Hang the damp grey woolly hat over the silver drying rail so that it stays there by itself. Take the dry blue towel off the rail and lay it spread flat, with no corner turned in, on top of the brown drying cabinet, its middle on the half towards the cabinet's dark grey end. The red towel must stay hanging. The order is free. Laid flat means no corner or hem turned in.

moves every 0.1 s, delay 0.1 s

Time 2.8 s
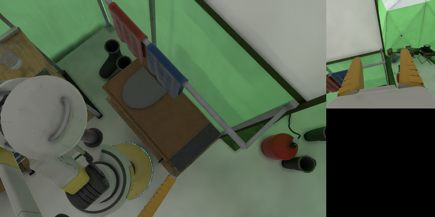C578 R515640225581518555556499417111e392659268

hold
R499502502
R497506506500500502500
R494513513499498504500
R491520521499497505500
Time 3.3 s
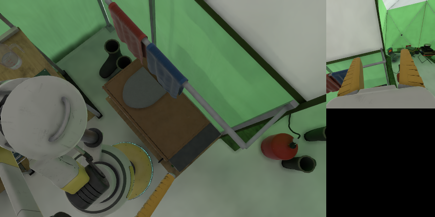C578 R514642227581520555557500418111e391660269

R487528529498495507500
R484533535498494508500
R482537538497492509500
R483537537496490509500
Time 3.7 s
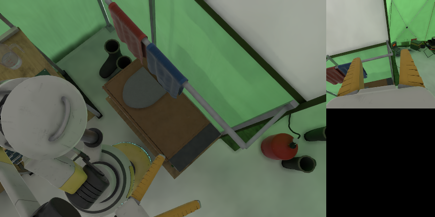C578 R509654239575528560562503422111e381666268

R483538538495488509500
R482538538495487508500
R481538538495485508500
R482537538494484507500
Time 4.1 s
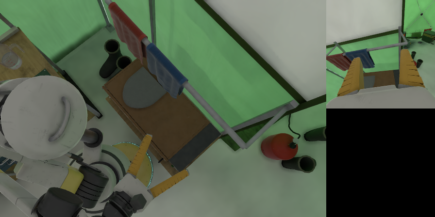C578 R502669255560540569574506433111e367671257

R483537538493483506500
R482537538493483505500
R481536538493483505500
R482537538493482504500
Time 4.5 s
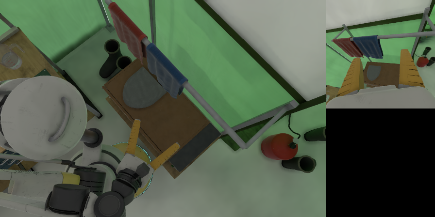C578 R494685271540551577587507450111e360672236

R483537538492482503500
R483537538492483502500
R482537538492483501500
R483536537493484500500
